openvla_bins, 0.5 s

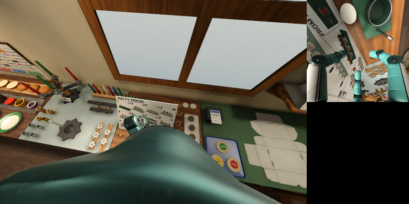R -104 188 724, -26 46 84, -86 28 -42, 68, tips 0 -42 152, 36 21 152, -37 21 152. Base. Camera 838, 0 -51 -86

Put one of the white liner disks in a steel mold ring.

186 177 137 75 145 97 116 128 128 128 128 128 128 128 128 128 128 128 128
